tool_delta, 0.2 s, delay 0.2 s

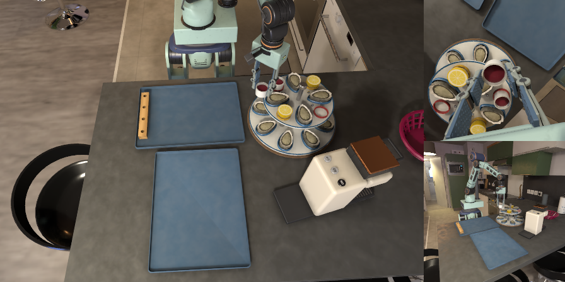R 164 753 700, 0 100 0, -78 0 62, 44. Base. Camera 973, -1 84 54, 100 1 0

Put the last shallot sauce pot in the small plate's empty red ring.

R468403506500500500498 B500500500
